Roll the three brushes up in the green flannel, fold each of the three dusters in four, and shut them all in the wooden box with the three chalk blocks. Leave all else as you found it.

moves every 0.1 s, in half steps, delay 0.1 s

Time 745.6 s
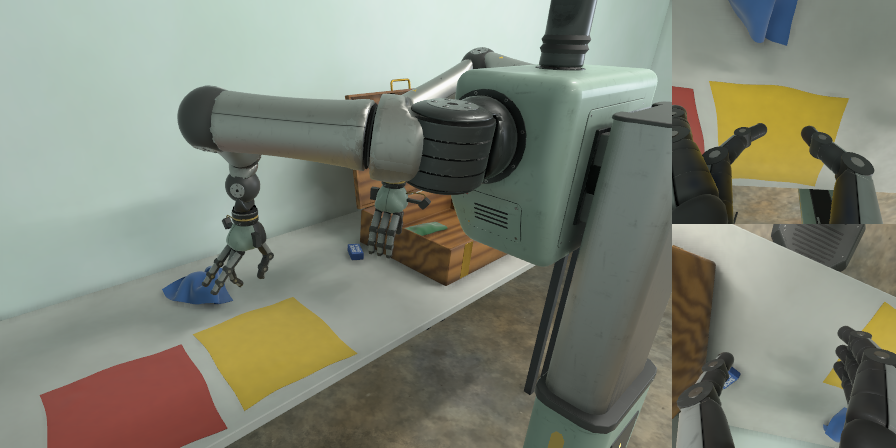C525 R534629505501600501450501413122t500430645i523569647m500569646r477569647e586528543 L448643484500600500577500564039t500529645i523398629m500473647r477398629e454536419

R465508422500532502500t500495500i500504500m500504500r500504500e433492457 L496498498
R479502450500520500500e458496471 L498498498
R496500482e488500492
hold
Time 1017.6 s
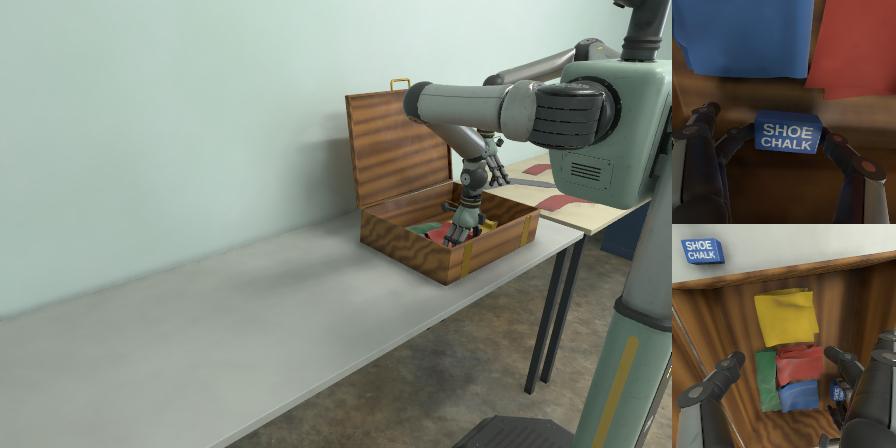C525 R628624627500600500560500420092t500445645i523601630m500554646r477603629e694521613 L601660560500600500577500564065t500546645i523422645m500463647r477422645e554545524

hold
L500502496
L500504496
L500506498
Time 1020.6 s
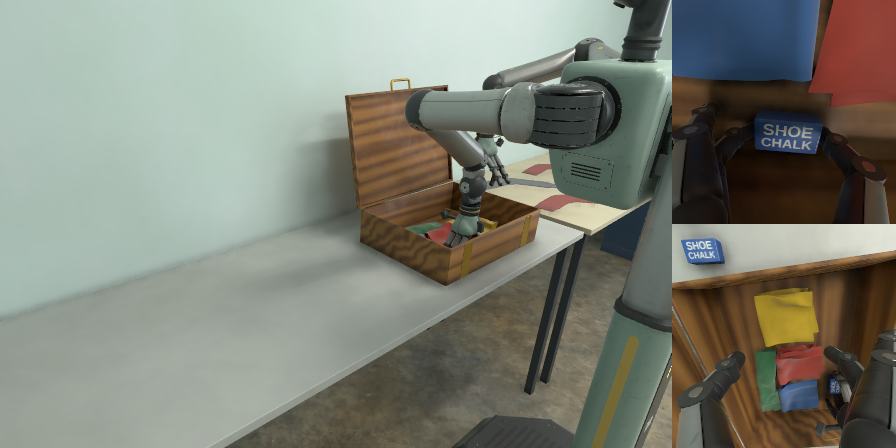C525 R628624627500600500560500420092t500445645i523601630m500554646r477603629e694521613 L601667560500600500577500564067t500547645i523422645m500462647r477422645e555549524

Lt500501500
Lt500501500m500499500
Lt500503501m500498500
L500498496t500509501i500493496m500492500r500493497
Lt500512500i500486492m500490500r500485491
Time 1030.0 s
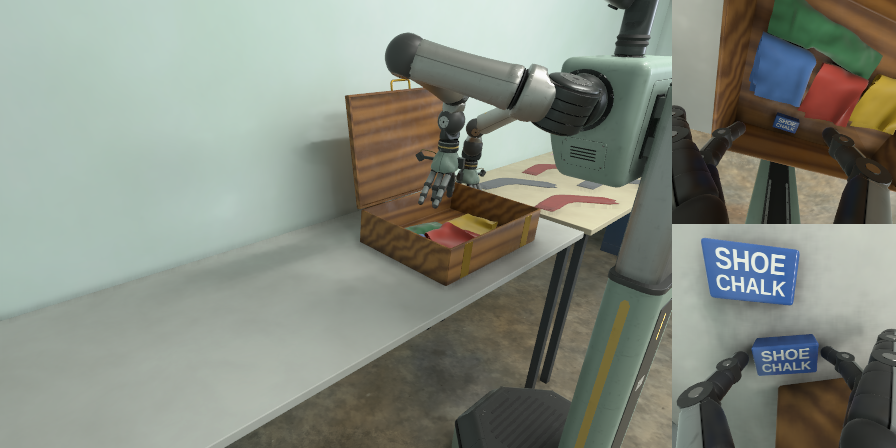C525 R635668682498600497556499417078t500452644i523601630m500548646r477603629e685553644 L582622571500600500559500581090t500555645i523397629m500447647r477398629e541518520

Rt500505500m500495500
Rt500505500m500501500
Rt500496500i500501499m500496500r500499501
Rt500500501i500499501m500488499r500495504
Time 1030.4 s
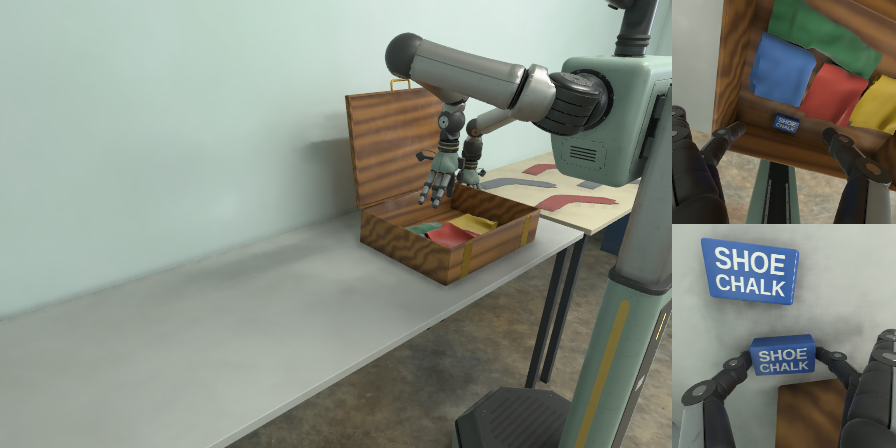C525 R635668682498600498556499417068t500456645i523601630m500542646r477603629e685553644 L582622571500600500559500581090t500555645i523397629m500447647r477398629e541518520

Rt500504500i500495504m500481498r500494505
Rt500508500i500493506r500494505
Rt500513499i500493506m500484498r500494505
Rt500514499i500494505r500494505
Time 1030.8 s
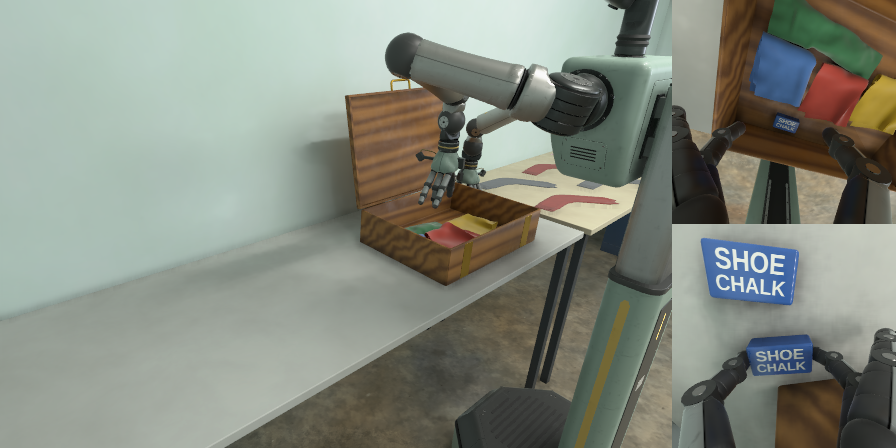C525 R635668682498600498556499417065t500454645i523596635m500537646r477597634e685553644 L582622571500600500559500581090t500555645i523397629m500447647r477398629e541518520

Ri500494504r500493505
Rm500483497r500493504
Rt500512499i500498502r500493504
Ri500496503r500493504
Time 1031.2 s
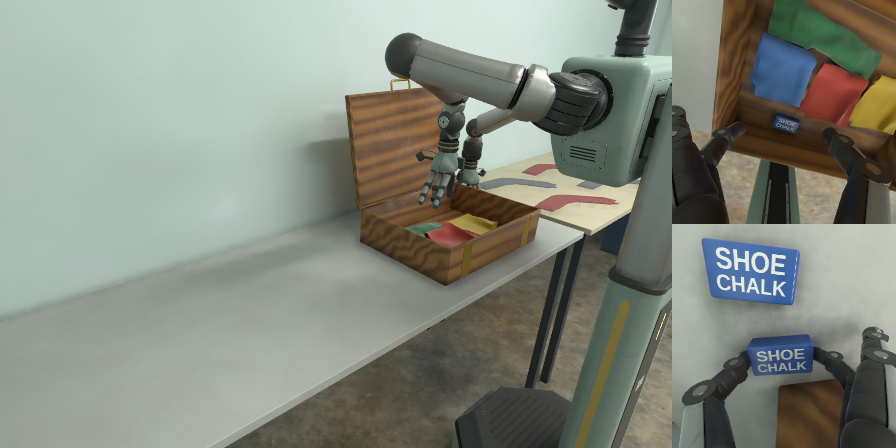C525 R635668682498600498556499417065t500455645i523590639m500537647r477590639e685553644 L582622571500600500559500581090t500555645i523397629m500447647r477398629e541518520

R502496496i500496502r500493504
R502480496i500499500r500493504 L498498494
R504460498 L492498490
R506450498 L490496486
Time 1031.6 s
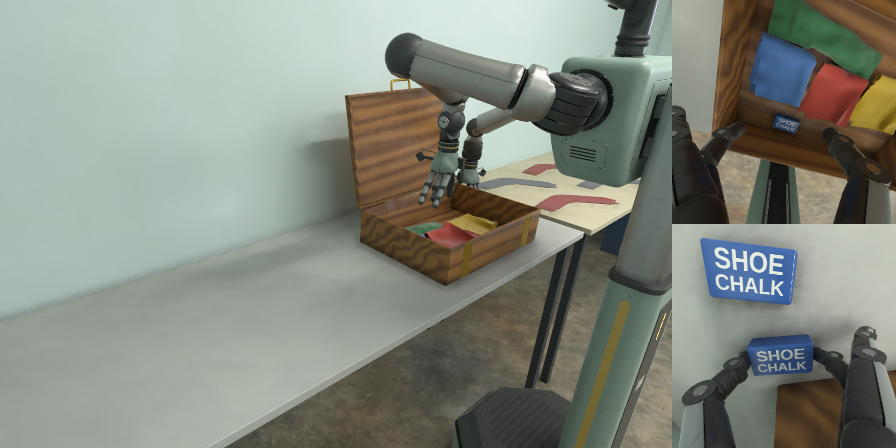C525 R635667682498600497557499417065t500455645i523584643m500537647r477582643e686552644 L582622571500600500559500581090t500555645i523397629m500447647r477398629e541518519

R506448494 L492496486500498500500
R506446490500498500500 L492498488
R510444488500496500500 L490498488
R512440482500494500500 L490498488
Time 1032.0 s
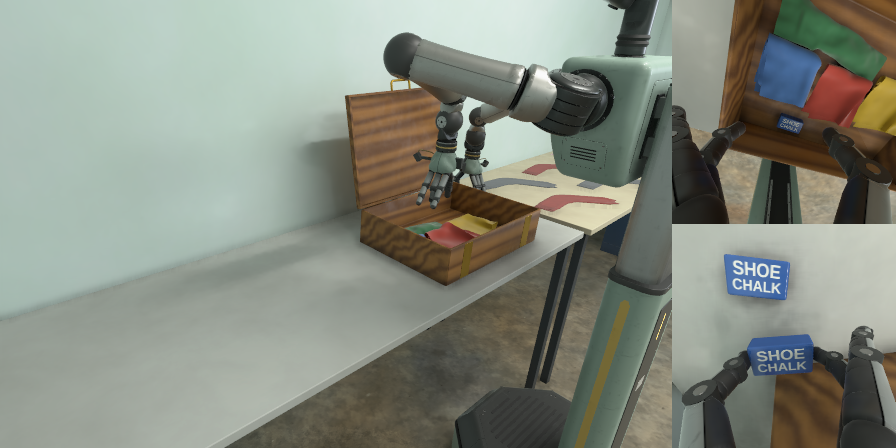C525 R636655681497600498557500418065t500455645i523584643m500537647r477580645e693542647 L580621568500600500558500582090t500555645i523397629m500447647r477398629e540518515

R514436478500490500500 L492498488500498500500
R516434474500488500500e528452504 L492498488
R516436472500488500500 L492496486
R516442466500488500500 L492496486
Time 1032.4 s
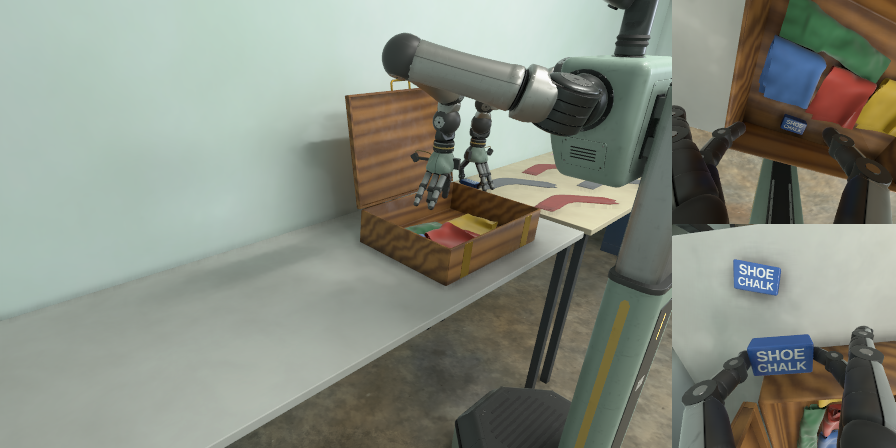C525 R639643677497600498562500422065t500455645i523584643m500537647r477580645e699535648 L578621567500600500557500582090t500555645i523397629m500447647r477398629e539518513

R513452462500486500500 L490498488
R511464456500480500500 L490498488500498500500
R507476448498470500500 L490498488
R503486442498466500500 L490498488
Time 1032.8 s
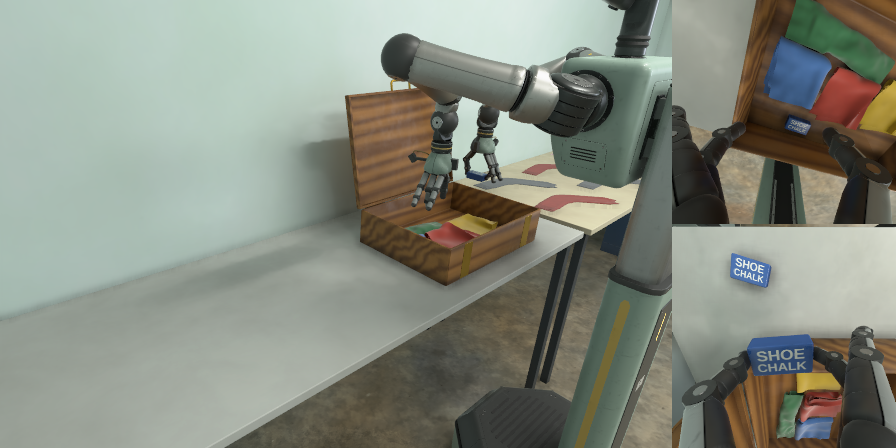C525 R642633669497600498571501430065t500455645i523584643m500537647r477580645e707528648 L576621564500600500557500582090t500555645i523397629m500447647r477398629e538519510

R503492440500466500500 L490498488
R503496438500468500500 L492496488500498500500
R503498436500466500500 L492496488
R503498438500466500500 L492498488
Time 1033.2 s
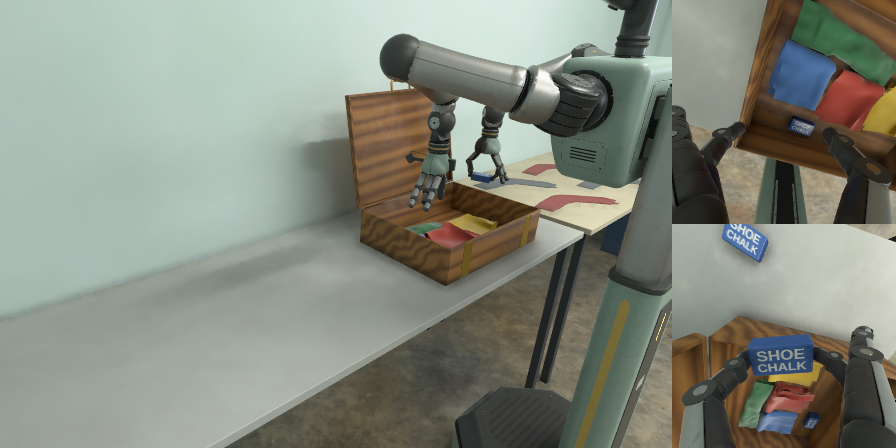C525 R642632657498600497586500450065t500455645i523584643m500537647r477580645e709526648 L573621562500600500556500583090t500555645i523397629m500447647r477398629e537519506

R503496438500466500500 L492498488
R503496438500466500500e484488496 L492496488
R503498436498466500500 L490496488500498502500
R503498436498466500500 L490498488
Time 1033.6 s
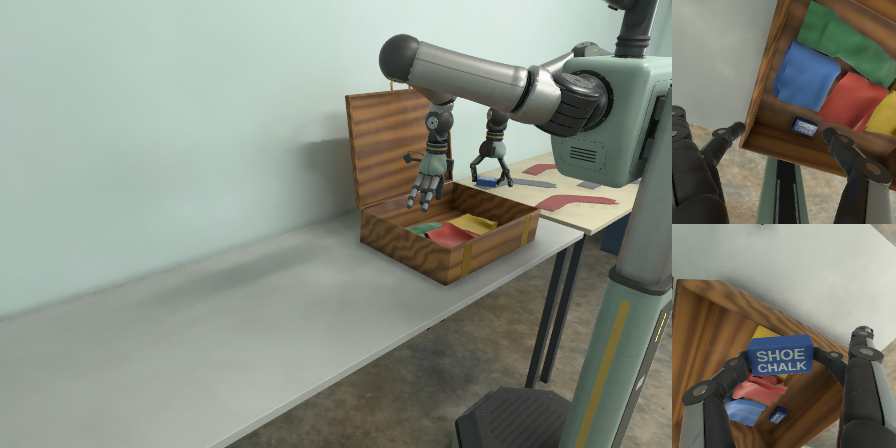C525 R642631644499600497596500474065t500455645i523584643m500537647r477580645e708524647 L571620560500600500556500583090t500555645i523397629m500447647r477398629e536519503

R503496438500466500500 L492498488
R503496438500466500500 L492498488
R503498438500466500500 L492498488500498500500
R501500438500466500500 L492496488
